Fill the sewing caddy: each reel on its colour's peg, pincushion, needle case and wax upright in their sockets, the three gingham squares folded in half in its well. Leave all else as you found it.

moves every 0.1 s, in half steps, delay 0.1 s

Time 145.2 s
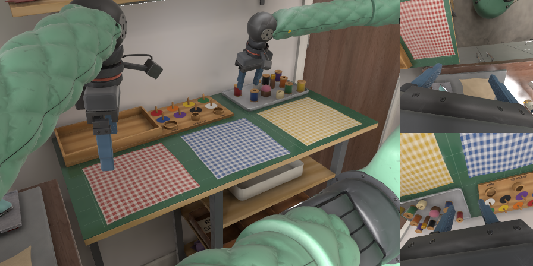C532 R539618517487596524412500453055e670560523 L459584375492600499517500401110e461543250

R500498502498500500500
hold
hold
hold
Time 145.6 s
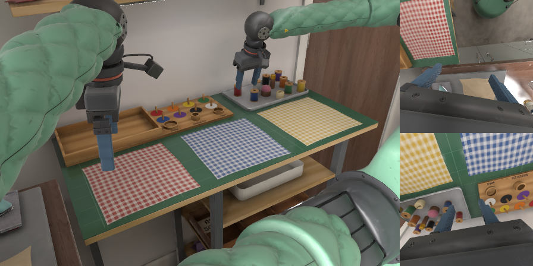C532 R538618518488597522412500453055e670561523 L459584375492600499517500401110e461543250

hold
hold
R502498500
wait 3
R501500514502500502500
R501502532
R500506552504500502500e498512504
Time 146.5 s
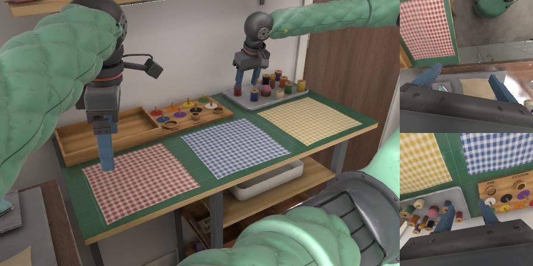C532 R538618519488596523412500453055e670561523 L459584375492600499517500401110e461543250

R498510568506500503497e498512504
R496510577506500503500e498518506
R496510579506500503500e497518506
R498510576506500503500e495520506
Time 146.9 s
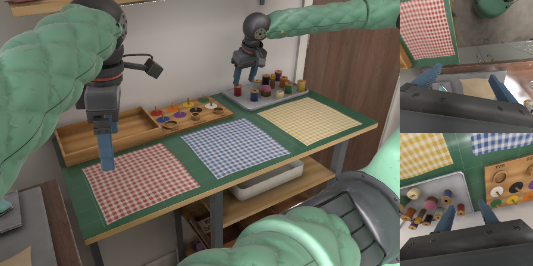C532 R537621533486596526412500453052e671564524 L459584375492600499517500401110e461543250

R498514572506500503500e495520506
R497522562506500503500
R496528547
R499526532
